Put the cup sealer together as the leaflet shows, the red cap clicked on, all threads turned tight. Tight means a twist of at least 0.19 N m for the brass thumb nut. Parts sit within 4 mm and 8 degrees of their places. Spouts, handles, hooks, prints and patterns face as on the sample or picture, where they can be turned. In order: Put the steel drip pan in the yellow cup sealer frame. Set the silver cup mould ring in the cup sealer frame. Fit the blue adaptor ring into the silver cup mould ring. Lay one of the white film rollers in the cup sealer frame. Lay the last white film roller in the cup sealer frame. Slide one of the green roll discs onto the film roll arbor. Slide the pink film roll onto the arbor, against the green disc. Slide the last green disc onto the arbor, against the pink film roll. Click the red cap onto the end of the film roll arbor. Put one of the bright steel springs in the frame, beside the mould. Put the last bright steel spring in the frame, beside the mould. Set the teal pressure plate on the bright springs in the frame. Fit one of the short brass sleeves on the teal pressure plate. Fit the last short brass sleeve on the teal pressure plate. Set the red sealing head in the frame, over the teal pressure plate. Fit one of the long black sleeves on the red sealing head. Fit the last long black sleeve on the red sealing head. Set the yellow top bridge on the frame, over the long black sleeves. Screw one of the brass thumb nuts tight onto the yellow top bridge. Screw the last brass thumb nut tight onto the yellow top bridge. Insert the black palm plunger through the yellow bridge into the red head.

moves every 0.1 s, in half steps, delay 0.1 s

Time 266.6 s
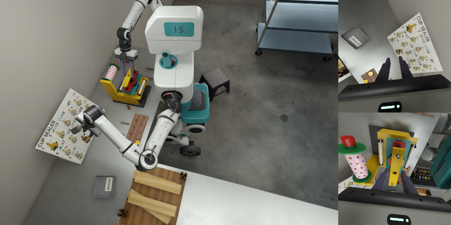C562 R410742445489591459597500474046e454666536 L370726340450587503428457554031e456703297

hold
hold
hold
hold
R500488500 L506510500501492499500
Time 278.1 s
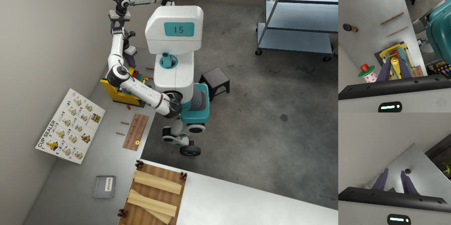C562 R381725531450586503578544545046e478691562 L415738462500600499586500450027e424669388

hold
hold
hold
hold
hold
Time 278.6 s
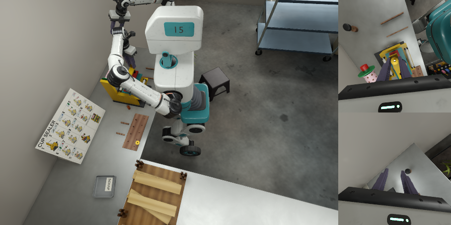C562 R381725531450586503578544545046e478691562 L415738462500600499586500450027e424669388

hold
hold
L500504500500528500500
L500504500500560500500
L500504500500584500500
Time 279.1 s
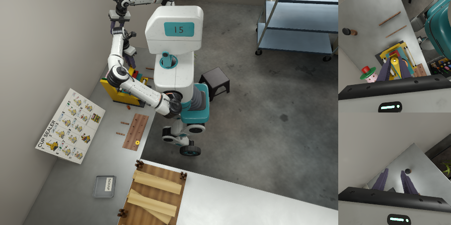C562 R381725531450586503578544545046e478691562 L415738462500600499574500432027e423671388

L500504500500598500500
L500504500499606499500
L500504500499608499500
L500504500499606499500
L499504501499606499500
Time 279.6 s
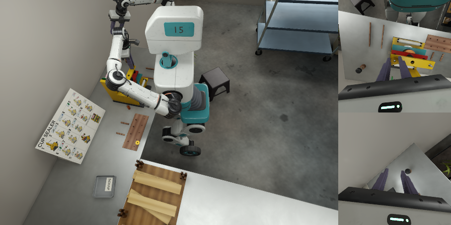C562 R381725531450586503578544545046e478691562 L415738462500600500496500400027e419676388

L499504501499606499500
L499504501497606500500
L499504501497608500500
L499504501499608501500
L499504501499606501500
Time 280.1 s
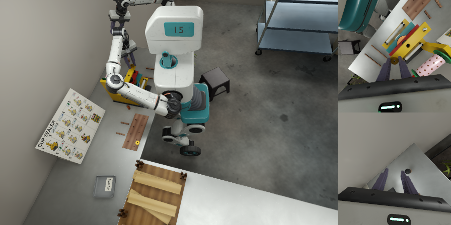C562 R381725531450586503578544545046e478691562 L415738462500600500409499458027e414684389

L499504501499606501500e496514504
L499504501499606501500e501498499
L499504501499606501500
L499504501499606501500e497508503
L499504501499608501500e503494500
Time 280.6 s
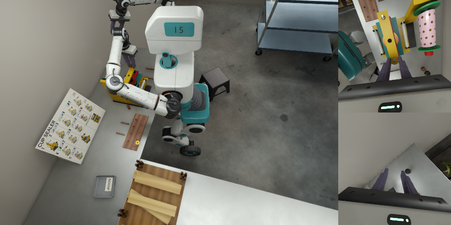C562 R381725531450586503578544545046e478691562 L415738462499600500415500553027e414686389

L499504501499608501500
L499504501499606501500e499504501
L499504501500606500500e501496501
L499504501500606500500
L499504501499608501500e497508503
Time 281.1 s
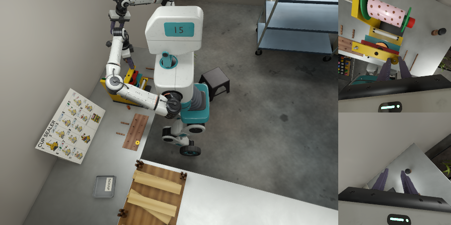C562 R381725531450586503578544545046e478691562 L415738462499600500499500600027e413686389

L500504500497608500500e501498501
L500504500497606500500
L500504500499604501500
L500504500499592501500
L500504500497572500500
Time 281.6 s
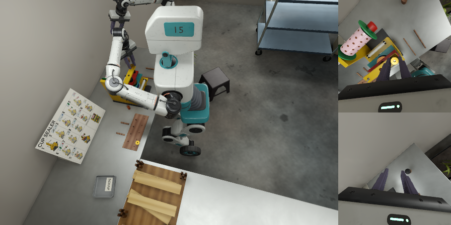C562 R381725531450586503578544545046e478691562 L415738462500600501581500558027e412689389

L500504500499542501500
hold
hold
hold
hold
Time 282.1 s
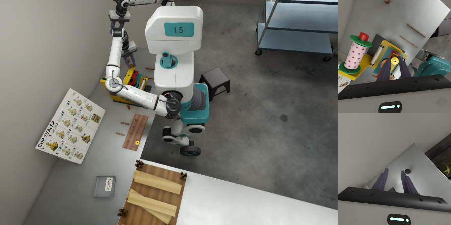C562 R381725531450586503578544545046e478691562 L415738462500600501590500543027e412690390

hold
hold
hold
hold
hold
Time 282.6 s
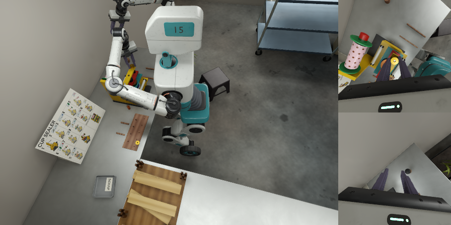C562 R381725531450586503578544545046e478691562 L415738462500600501590500543027e412690390

hold
hold
hold
hold
hold
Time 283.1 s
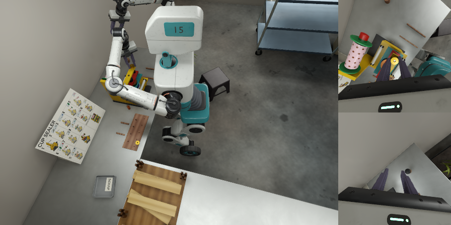C562 R381725531450586503578544545046e478691562 L415738462500600501590500543027e412690390

hold
L500504500499500501510
hold
hold
hold
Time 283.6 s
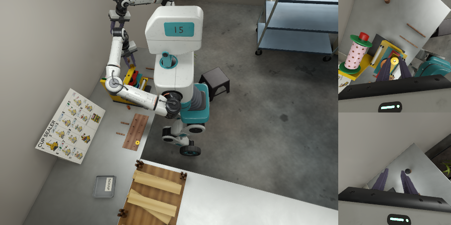C562 R381725531450586503578544545046e478691562 L415739462500600500590500543037e412690390

hold
hold
L500500500500484500500e504490499
L500500500500456500500e510472493
L500498500500428500500e515460492
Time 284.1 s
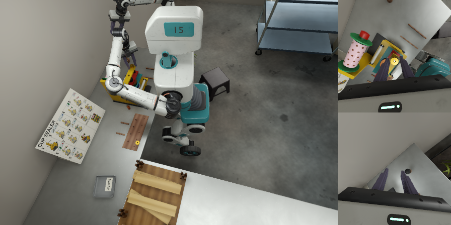C562 R381725531450586503578544545046e478691562 L415739462500600500583501556037e413687389

L500498500500406500500
L497500500501396501500
L497500500501392501500
L500500500501392499500e514472495
L500500500501392499500
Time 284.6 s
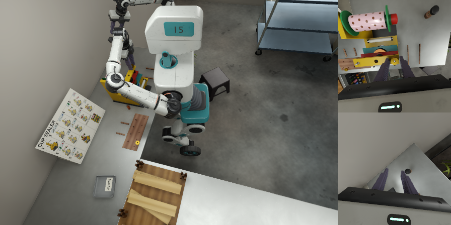C562 R381725531450586503578544545046e478691562 L415739463499600500511501599037e416681388

L500500500501390501500
L500500500501390501500
L500500500500392500500
L500500500500392500500
L500500500501392501500
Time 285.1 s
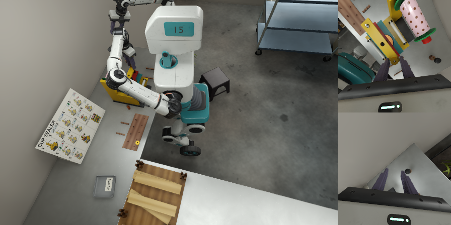C562 R381725531450586503578544545046e478691562 L415739463499600499414500552037e421673388

L500498500501392501500
L501498499500392500500
L500500500501392501500
L500500500501392501500
L500500500501392501500e529472506
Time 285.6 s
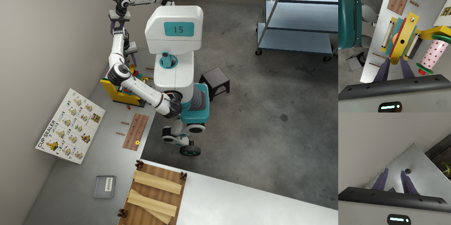C562 R381725531450586503578544545046e478691562 L415739462499600499412499453037e427666389

L500500500500392500500
L500500500500392500500
L500500500501390501500e535474511
L500500500501390501500
L500500500501392501500
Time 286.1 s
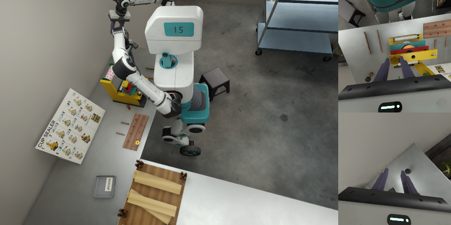C562 R381725531450586503578544545046e478691562 L415739462500600499495499400037e436659392

L500498500500392500500
L500500500500392500500e518490508
L500500500501392501500e501498499
L499500499500400500500e500500497
L500500500500416500500e500500500
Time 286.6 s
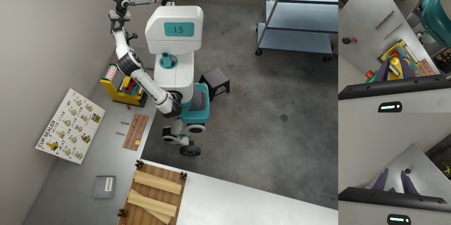C562 R381725531450586503578544545046e478691562 L415739462500600500582500443037e440657393

L501500501500442500500
L500500500500474500500
hold
hold
L500500500500502500463
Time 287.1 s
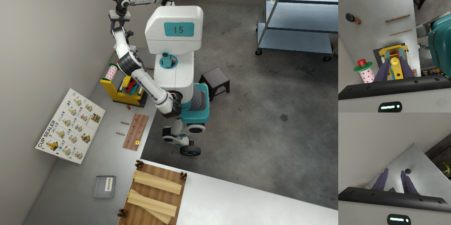C562 R381725531450586503578544545046e478691562 L415739463500600500594500466037e441656394

hold
hold
hold
hold
hold
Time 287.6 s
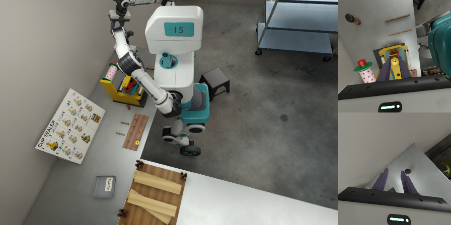C562 R381725531450586503578544545046e478691562 L415739463500600500594500466027e441656394

L500500500500514500500
L500500500500542500500
L500500500500570500500
L500500500500590500500
L500500500499600499500
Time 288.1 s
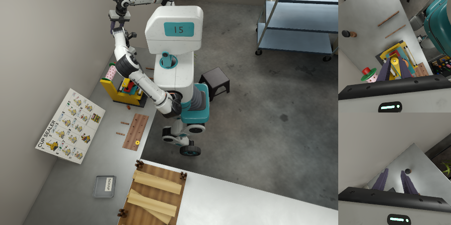C562 R381725531450586503578544545046e478691562 L415739463500600500574500433027e438658392

L500500500499604499500
L500500500499604499500
L500500500499604499500
L500500500499604499500
L500500500499604499500
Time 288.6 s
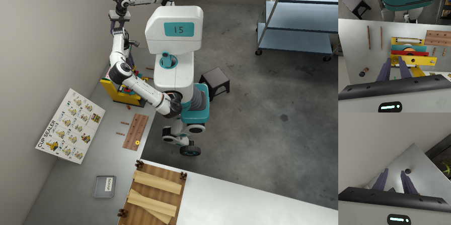C562 R381725531450586503578544545046e478691562 L415739462500600500475500403027e426667389

L500500500497604500500
L500500500497604500500
L500500500497604500500e484522501
L500500500497604500500
L499500501499604501500
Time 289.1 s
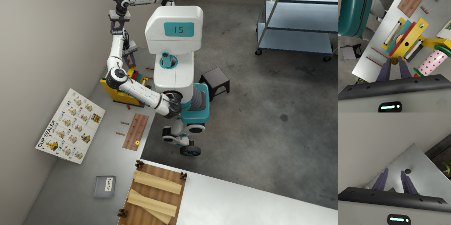C562 R381725531450586503578544545046e478691562 L415739462500600500409499459027e421672388

L499500501499604501500
L499500501499604501500
L499500501500604500500
L499500501500604500500
L499500501500604500500e491516502
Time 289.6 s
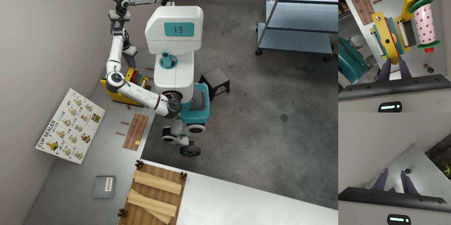C562 R381725531450586503578544545046e478691562 L415739462499600500422500562027e416681388

L499500501500604500500
L499500501499604501500
L499500501499604501500
L499500501499604499500
L499500501497606500500e500502503
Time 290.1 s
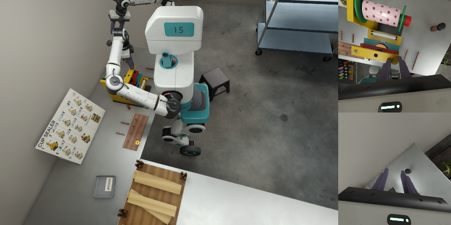C562 R381725531450586503578544545046e478691562 L415739462500600500509500600027e413687389

L499500501499606501500e503494500
L499500501499604501500
L499500501499604501500
L499500501499596501500
L499500501499582501500
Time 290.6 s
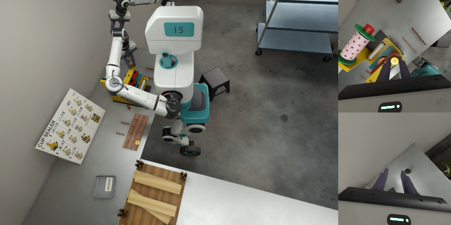C562 R381725531450586503578544545046e478691562 L415739462500600500587500549027e412690389

L499500501499556501500
L499500501499524501500
hold
hold
L499500501499500501510
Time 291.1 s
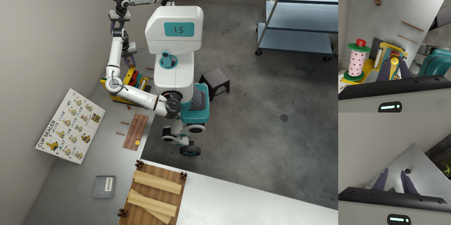C562 R381725531450586503578544545046e478691562 L415739462500600500597499525027e412691390

hold
hold
hold
L501500499500494500500
L501500499500470500500
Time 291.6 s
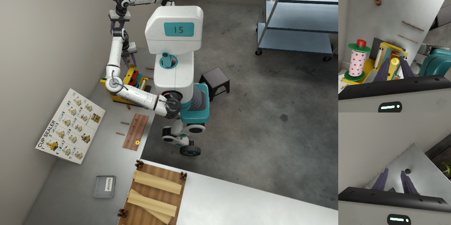C562 R381725531450586503578544545046e478691562 L415739463500600500597500526037e412691390

L500500500500440500500e507478496
L501500501500416500500e516456491
L500500500501400501500
L500500500501392501500
L500500500500392500500e513474496
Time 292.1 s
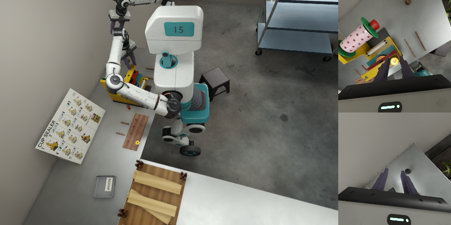C562 R381725531450586503578544545046e478691562 L415739463499600500557500582037e414684388

L500500500500392500500
L500500500501392501500
L500500500503390500500
L500498500501390499500e519472497
L500500500500392500500
